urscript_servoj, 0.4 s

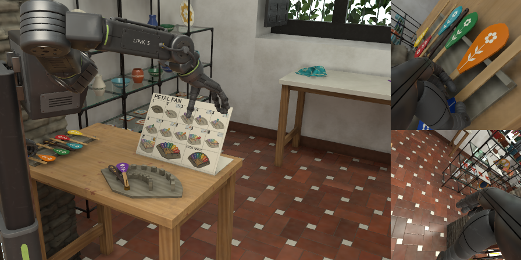R joints 45 131 -49 128 112 -40 5, 335 -450 1300, 0 0 -100, 100 0 0, 81, tips 13 -10 103, 18 89 104, 3 90 105, -11 90 102, -24 88 86. L joints 1 77 -114 95 -54 -68 170, 27 492 855, -3 8 -100, -89 -46 -1, 10, tips 15 -23 90, 14 -55 92, 6 -36 62, -9 -34 56, -18 -33 49. Torso joints 928. Base. Camera -235 -1300 1639, 50 79 -36, 85 -53 2
servoj([0.7877, 2.2937, -0.8580, 2.2281, 1.9465, -0.6905, 0.0957]) # right
rq_move(0) # right
set_thumb([0.013, -0.010, 0.103]) # right
set_index([0.018, 0.089, 0.104]) # right
set_middle([0.003, 0.090, 0.105]) # right
set_ring([-0.011, 0.090, 0.102]) # right
set_little([-0.024, 0.088, 0.086]) # right
servoj([0.0096, 1.3429, -1.9955, 1.6643, -0.9377, -1.1829, 2.9737]) # left
rq_move(224) # left
set_thumb([0.015, -0.023, 0.090]) # left
set_index([0.014, -0.055, 0.092]) # left
set_middle([0.006, -0.036, 0.062]) # left
set_ring([-0.009, -0.034, 0.056]) # left
set_little([-0.018, -0.033, 0.049]) # left
set_torso([0.928])
set_base([0.000, 0.000, 0.0000])

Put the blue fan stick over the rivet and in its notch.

servoj([0.0078, 1.3413, -1.9937, 1.6619, -0.9366, -1.1824, 2.9736]) # left
rq_move(249) # left
set_thumb([0.015, -0.028, 0.090]) # left
set_index([0.016, -0.049, 0.092]) # left
set_ring([-0.009, -0.034, 0.055]) # left
set_little([-0.018, -0.033, 0.050]) # left
set_base([0.000, 0.000, 0.0001])
